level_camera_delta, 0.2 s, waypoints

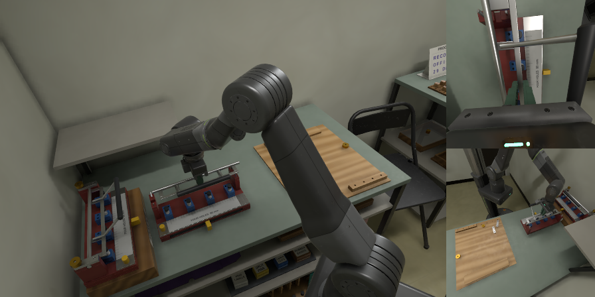R -153 707 689, 0 100 0, 36 0 -93, 11. Base. Camera 851, -6 63 77, 99 10 0

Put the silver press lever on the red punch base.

R486518489500500500489 B500500500
